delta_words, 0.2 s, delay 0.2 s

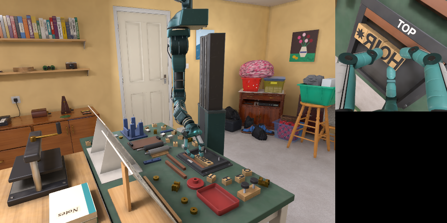R 142 487 957, 21 90 -38, -44 44 78, 36, tips 0 -26 152, 23 13 153, -23 13 153. Base. Camera 526, -1 26 97, 100 3 0

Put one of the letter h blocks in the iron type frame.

R right 1 near 1 tipaway 0 open 4t500494500i500500498m499500498
